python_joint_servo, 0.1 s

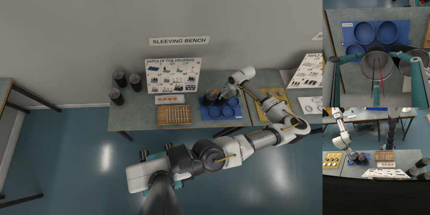R joints 114 93 -131 105 84 -74 -33, 392 -611 137, 0 0 -100, 69 73 0, 83, tips 0 -46 199, 42 25 200, -41 25 200. Torso joints 439. Base. Camera 33 -27 1158, 35 -8 -93, -24 -97 -1
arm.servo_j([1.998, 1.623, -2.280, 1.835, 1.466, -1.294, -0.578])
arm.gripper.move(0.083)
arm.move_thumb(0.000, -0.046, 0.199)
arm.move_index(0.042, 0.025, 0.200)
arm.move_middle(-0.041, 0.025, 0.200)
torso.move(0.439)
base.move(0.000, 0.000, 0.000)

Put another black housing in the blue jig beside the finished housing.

arm.servo_j([1.972, 1.608, -2.296, 1.821, 1.466, -1.251, -0.571])
arm.gripper.move(0.068)
arm.move_thumb(0.000, -0.027, 0.196)
arm.move_index(0.014, 0.009, 0.194)
arm.move_middle(-0.012, 0.011, 0.194)
